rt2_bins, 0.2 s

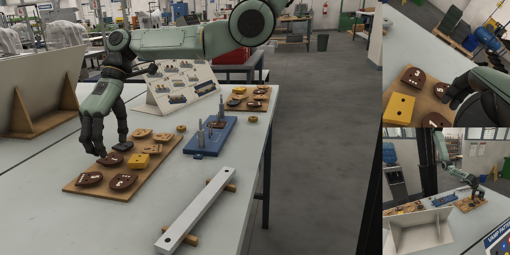R 648 -1 66, 0 1 -100, 41 91 1, 63, tips 19 15 149, 31 97 150, 8 97 150, -13 49 80. Base. Camera 370 649 368, 10 -92 -38, -99 -7 -7

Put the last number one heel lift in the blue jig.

0 129 129 117 127 128 116 111 128 128 128 128 128 128 128 128 128 128 128 128 128 128 128
